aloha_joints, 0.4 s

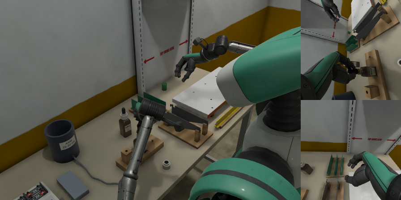R joints -43 83 59 118 75 -55 64, 505 -375 208, 24 44 -87, 88 -48 0, 30, tips 15 24 125, 24 69 125, 7 69 125, -10 40 66, -21 39 59. L joints 58 19 -54 115 34 -81 -7, 490 -57 146, 44 13 -89, -37 93 -5, 9, tips 14 -33 125, 24 -55 126, 7 -59 125, -10 -40 64, -21 -40 58. Torso joints 237. Base. Camera 13 514 767, 50 -66 -56, -81 -58 -3
[1.011, 0.333, -0.945, 2.000, 0.588, -1.406, -0.131, 0.09, 0.014, -0.033, 0.125, 0.024, -0.055, 0.126, 0.007, -0.059, 0.125, -0.010, -0.040, 0.064, -0.021, -0.040, 0.058, -0.757, 1.447, 1.038, 2.053, 1.311, -0.963, 1.114, 0.31, 0.015, 0.024, 0.125, 0.024, 0.069, 0.125, 0.007, 0.069, 0.125, -0.010, 0.040, 0.066, -0.021, 0.039, 0.059, 0.237, 0.000, 0.000, 0.000]

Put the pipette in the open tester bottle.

[0.993, 0.343, -0.954, 1.998, 0.575, -1.385, -0.132, 0.00, 0.015, -0.037, 0.124, 0.023, -0.053, 0.125, 0.007, -0.058, 0.125, -0.010, -0.040, 0.064, -0.021, -0.040, 0.058, -0.757, 1.447, 1.037, 2.053, 1.310, -0.963, 1.114, 0.32, 0.015, 0.024, 0.125, 0.024, 0.070, 0.126, 0.007, 0.069, 0.125, -0.010, 0.040, 0.067, -0.022, 0.039, 0.059, 0.237, 0.000, 0.000, 0.000]
